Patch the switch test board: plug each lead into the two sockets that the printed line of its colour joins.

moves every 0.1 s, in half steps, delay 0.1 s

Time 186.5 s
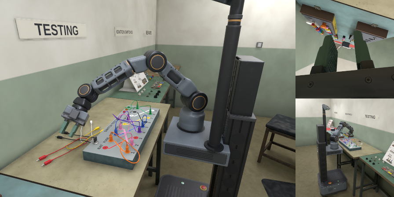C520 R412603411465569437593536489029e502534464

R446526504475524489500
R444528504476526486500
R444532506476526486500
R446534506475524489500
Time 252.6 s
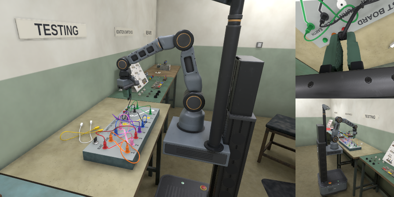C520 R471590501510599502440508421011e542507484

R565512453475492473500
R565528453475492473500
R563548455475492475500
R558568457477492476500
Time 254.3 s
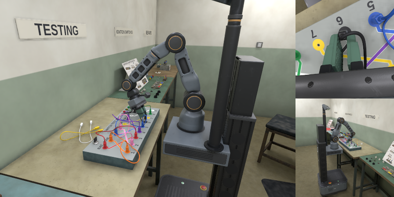C520 R494613483544586475451500413011e532511485

R500512500
R502510500
R502512500
R502512500
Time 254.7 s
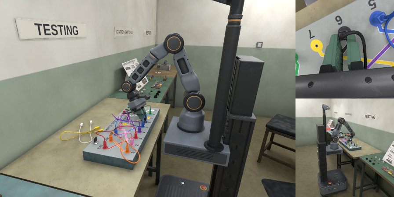C520 R494615483544587475451500413011e531511485

R502514500
R502514498
R502516498
R502516498
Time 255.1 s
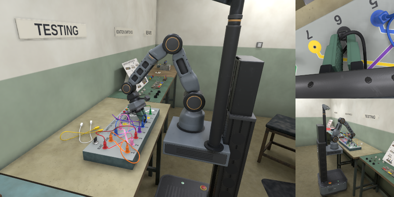C520 R494617483544586475451500413011e529512486

R502518498
R502524498
R500500500500500502500
hold
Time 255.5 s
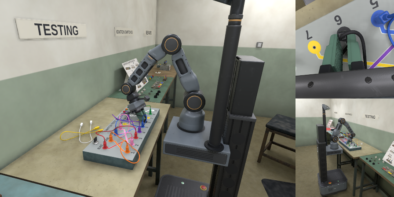C520 R494618484545586475451500413011e528512486

hold
hold
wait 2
R500498498500500502518
hold
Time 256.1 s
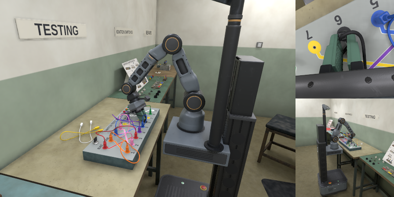C520 R494618483544586475451500413011e529512486

hold
hold
hold
R500500500
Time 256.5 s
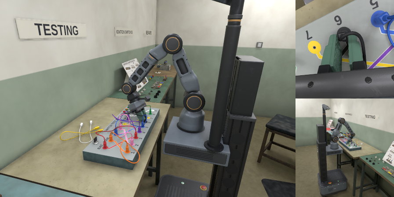C520 R494618483544587475451500413023e529512486

hold
hold
R492492501
R476468503
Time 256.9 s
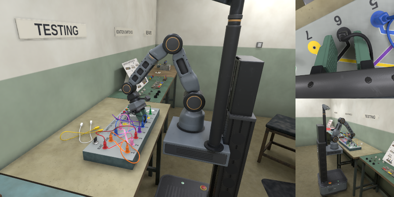C520 R494617483544587475451500413029e529512486

R458446499
R446434482
R442426470
R451414473
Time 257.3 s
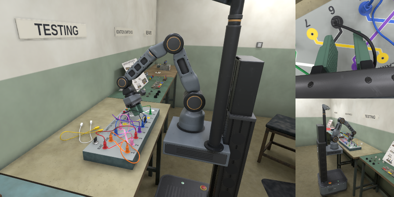C520 R486608482543587476451500413029e530511485

R462410486502502500500
R464412498507506505500
R460434506513508509500
R451470511520510514500
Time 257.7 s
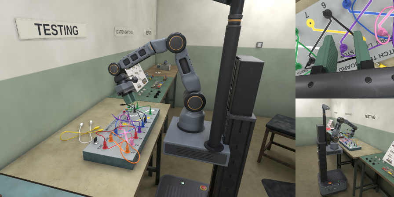C520 R475587479541589478449502414029e533510482

R445506514524514517500
R443520512526516519500
R445522512528514519500
R445524512528514519500
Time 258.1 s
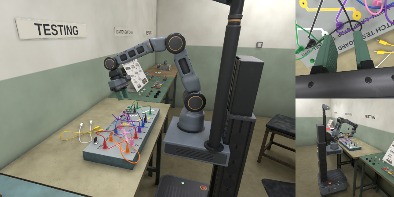C520 R465587481529595490441509420029e530511482

R445526512526514519500
R445524512526514519500
R445526510528514519500
R445526510528514519500
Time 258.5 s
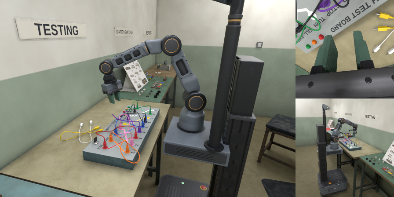C520 R452592484515599508431516429029e525514480

R447526510526514519500
R447524510526514519500
R447526510528514519500
R447526508528514519500
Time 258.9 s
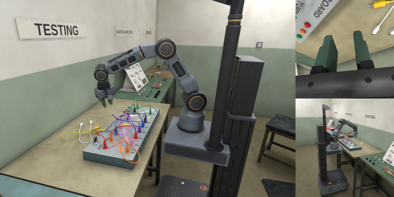C520 R439598486502595530420519443029e516519476

R447526508526514519500
R447526510526514519500
R447526510526514519500
R449526508528514519500
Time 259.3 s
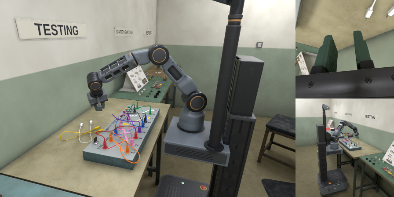C520 R427604488493587549412518456029e506527473

R449526508528514519500
R446526506528514519500
R446528506526514519500
R449530508526514519500
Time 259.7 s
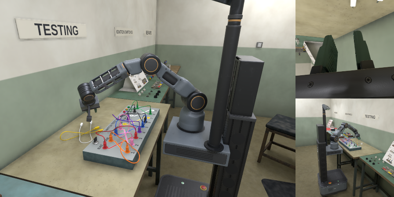C520 R415610489488573567406512469029e496540469

R449534508528514519500
R446538506528514519500
R452542503524514517500
R466542504519510512500
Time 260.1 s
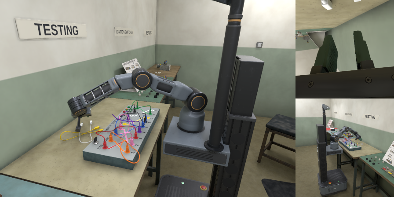C520 R404618491487556582402504482029e487562465

R480536502513504507500
R490518501
R498504500500500502500
hold
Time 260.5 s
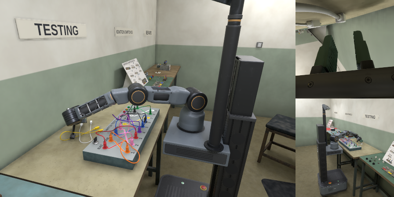C520 R400624491487549586401500485029e485572464

hold
R500512502500496500500
R500526504498494500500
R500530504
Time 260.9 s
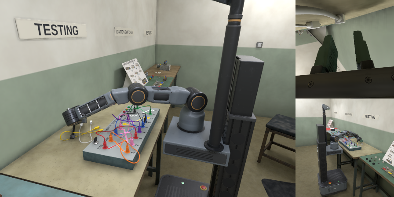C520 R400626491486549586401500483029e485571465

R500526502
R500516500
hold
R500500500
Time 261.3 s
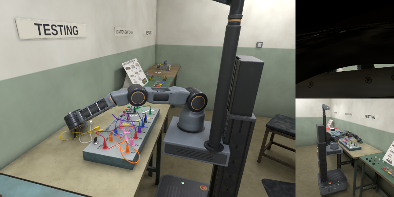C520 R400630492485550585402500483029e485574465

R500500500500498500471
hold
hold
hold
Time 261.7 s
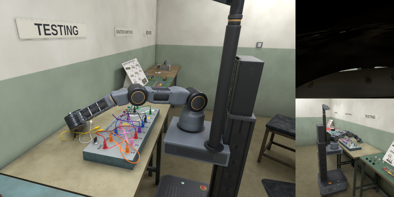C520 R400631492484550585402500482029e485573465

hold
hold
hold
hold
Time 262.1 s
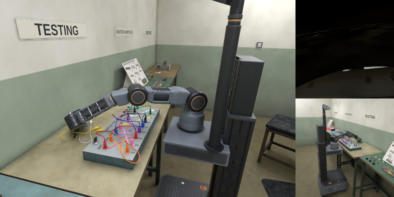C520 R400631492484550585402500482011e485573465

R500494500
R502468500500502502500
R508436497498504504500
R517412492493508513500
R525402489492512519500
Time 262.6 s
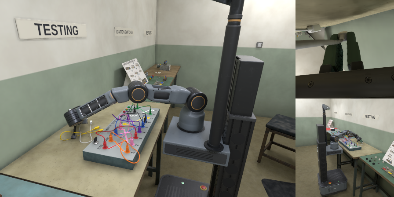C520 R400623491484550585401498483011e486567465

R531398487492516521500
R532398484490518523500
R534398484489518525500
R535398486489520527500
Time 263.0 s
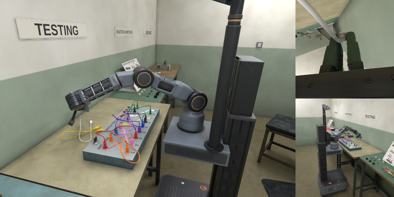C520 R407599488485554583402479496011e495543465

R535398486491520527500
R535400486491520525500
R537400488489520525500
R539400490489522527500
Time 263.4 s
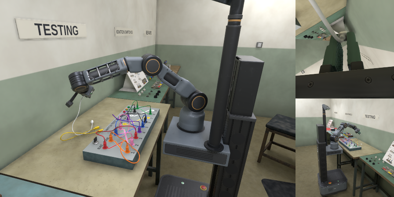C520 R414579485486557581408462511011e502534465

R542400495491522525500
R542402499491522525500
R542402501489522525500
R544402501489522525500
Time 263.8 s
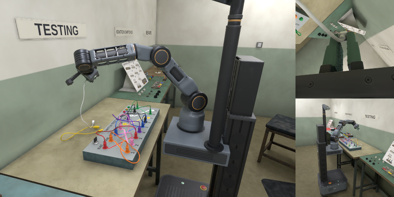C520 R423557484487560579421446529011e512524467

R545402503491524525500
R545402505491524525500
R543404507491524525500
R540410514491526525500
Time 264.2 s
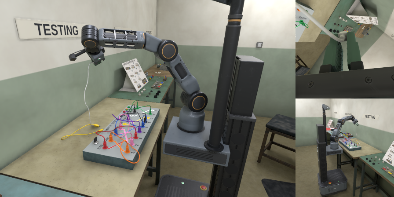C520 R434532484488565575442434548011e520517469

R531428529491526525500
R521450542491524525500
R512474533496514515500
R503492512
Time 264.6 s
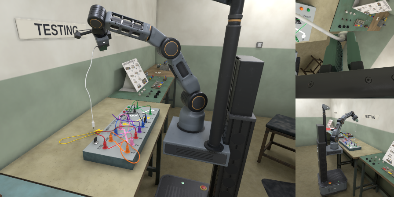C520 R439519490489568573463430560011e522516471

R500500498500500500500
R500500498
hold
hold
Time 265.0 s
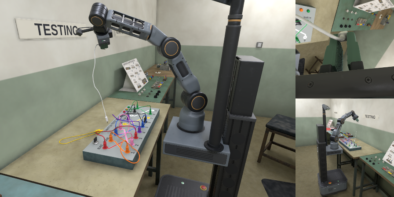C520 R440518491490568572465429561011e522516472

hold
hold
hold
hold
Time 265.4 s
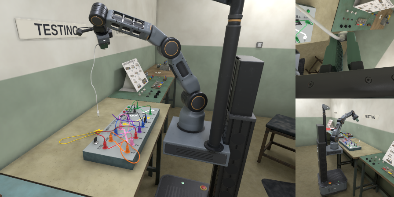C520 R440518491490568572465429561011e522516472

hold
hold
hold
hold
